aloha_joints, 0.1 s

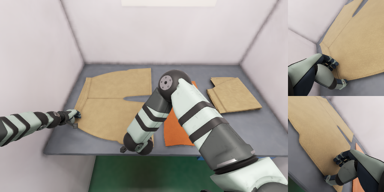R joints 99 -2 41 114 68 38 47, 421 -102 839, 0 -1 -100, 95 -31 0, 46, tips 13 10 105, 18 69 105, 3 69 105, -10 69 102. L joints 98 23 28 72 5 2 -47, 627 211 843, 0 0 -100, -95 32 0, 46, tips 13 -10 105, 18 -69 106, 4 -69 105, -10 -69 102. Torso joints 793. Base. Head -17 49. Camera 131 -22 1524, 63 -20 -75, -29 -96 0
[1.715, 0.408, 0.481, 1.263, 0.086, 0.042, -0.813, 0.57, 0.013, -0.010, 0.105, 0.018, -0.069, 0.106, 0.004, -0.069, 0.105, -0.010, -0.069, 0.102, 1.728, -0.029, 0.710, 1.996, 1.180, 0.664, 0.818, 0.57, 0.013, 0.010, 0.105, 0.018, 0.069, 0.105, 0.003, 0.069, 0.105, -0.010, 0.069, 0.102, 0.793, 0.000, 0.000, 0.000, -0.299, 0.850]

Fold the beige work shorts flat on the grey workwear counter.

[1.699, 0.404, 0.481, 1.249, 0.078, 0.044, -0.814, 0.58, 0.013, -0.009, 0.105, 0.018, -0.070, 0.105, 0.003, -0.069, 0.105, -0.010, -0.069, 0.102, 1.713, -0.032, 0.701, 1.981, 1.170, 0.673, 0.811, 0.58, 0.013, 0.009, 0.105, 0.018, 0.069, 0.106, 0.003, 0.069, 0.105, -0.010, 0.069, 0.102, 0.793, 0.000, 0.000, 0.000, -0.301, 0.851]
